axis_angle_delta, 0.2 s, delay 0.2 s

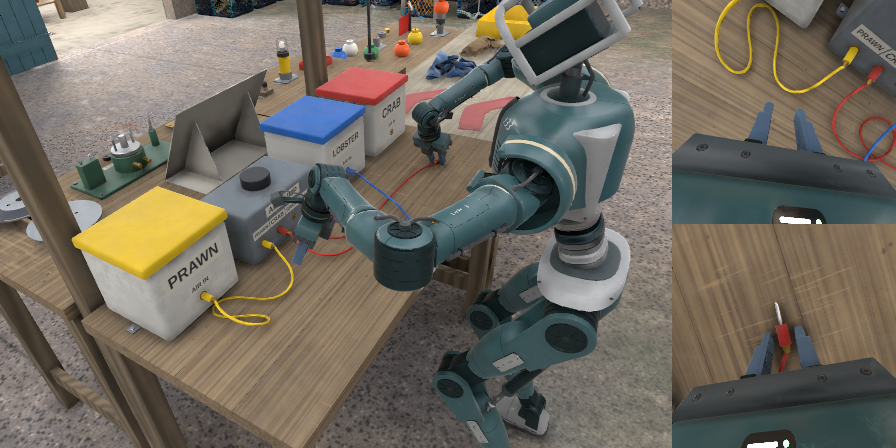R 421 -338 15, -6 -42 -90, -99 12 0, 30. L 453 374 130, 36 11 -93, 31 -95 1, 30. Base. Camera -100 1033 816, 46 -67 -58, -85 -52 -7

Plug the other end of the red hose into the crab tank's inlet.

right position: 0.0 0.0 -0.1; rotation: 0.63 0.51 0.58 0.1; gripper: 0.0
left position: 0.0 0.0 0.0
base: 0.0 0.0 0.0
